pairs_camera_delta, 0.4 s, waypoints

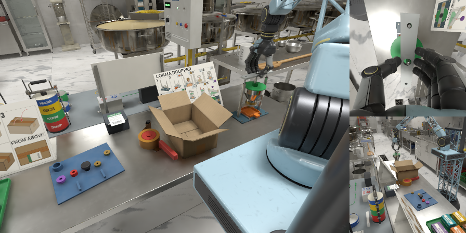R 452 -243 1046, 0 81 59, -46 -52 72, 30, tips 0 -28 176, 30 25 178, 0 25 178, -30 25 178. Camera 1470, -3 -83 -56

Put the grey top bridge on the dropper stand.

position x=+1 y=+6 z=+5 rotation rx=-0.1 ry=-0.1 rz=-0.6 grip=-15 thumb thumb_x=+0 thumb_y=+21 thumb_z=-7 index index_x=+0 index_y=-10 index_z=-3 middle middle_x=+0 middle_y=-11 middle_z=-3 ring ring_x=+0 ring_y=-10 ring_z=-3
